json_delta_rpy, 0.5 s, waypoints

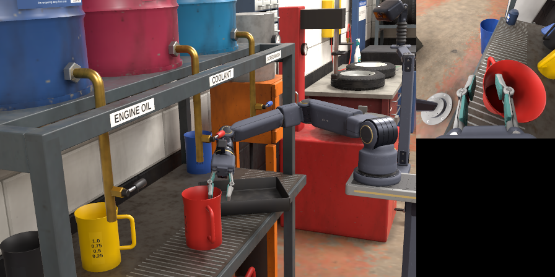R 528 186 157, -23 80 -56, 94 34 10, 40. Camera -93 1519 736, 42 -87 -27, -90 -43 -4

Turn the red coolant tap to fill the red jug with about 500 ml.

{"arm": {"position": {"x": -0.3, "y": -20.1, "z": 25.7}, "rotation": {"roll": -2.2, "pitch": -3.9, "yaw": -3.8}}}
